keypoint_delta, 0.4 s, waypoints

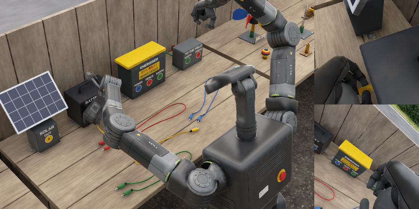R 175 785 1453, 0 100 0, -69 0 72, 10, tips 18 29 107, 18 65 108, 6 43 74, -10 40 66, -22 39 59. L -274 1194 1396, -6 87 49, 65 -34 68, 0, tips 16 -36 106, 18 -57 109, 7 -45 63, -10 -43 56, -22 -42 51. Base. Camera 1236, 0 63 78, 100 0 0

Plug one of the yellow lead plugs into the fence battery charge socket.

R499501501503499497496499503t500500500i500501500m500500500r500500500l500500500 L498501496504496507497499502t506476482i506525480m500500501r500500499l500500500 B500500500
